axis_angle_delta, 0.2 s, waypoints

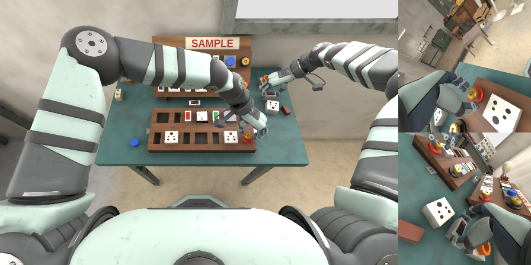R 563 -285 30, 1 0 -100, 4 100 0, 38, tips 13 12 104, 20 63 105, 6 63 105, -8 35 48. L 372 -168 61, 0 -1 -100, 34 94 -1, 35, tips 13 -16 104, 20 -64 105, 5 -63 105, -8 -34 55. Base. Head 0 63. Camera 118 -2 570, 45 0 -89, 0 -100 0

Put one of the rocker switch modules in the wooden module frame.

right position: -0.1 0.1 2.6; rotation: 0.15 0.14 -0.98 0.5; gripper: 2.3; thumb: 0.2 2.6 -0.6; index: -0.1 -1.3 -0.3; middle: -0.1 -1.3 -0.4; ring: 0.0 0.0 0.0
left position: 0.6 1.6 1.5; rotation: 0.02 0.02 1.00 4.0; gripper: 5.2; thumb: 0.0 1.0 0.0; index: 0.0 -0.9 0.0; middle: 0.0 -1.0 0.0; ring: 0.0 0.0 -0.1
base: 0.0 0.0 0.0
